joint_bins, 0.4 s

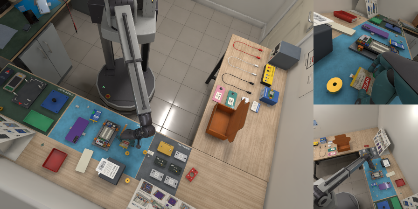R joints -15 71 272 -39 -84 143, 770 60 1, 32 -11 -94, -37 -93 -1, 22, tips 16 19 107, 16 79 106, 7 33 70, -8 29 64, -17 31 57. Torso joints 710. Base. Camera 1043 123 1272, -40 10 -91, 0 99 11

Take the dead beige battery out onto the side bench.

128 128 129 128 127 128 63 128 119 131 126 139 133 128 128 128 129 127 128 127 128 128 128 128 128 128
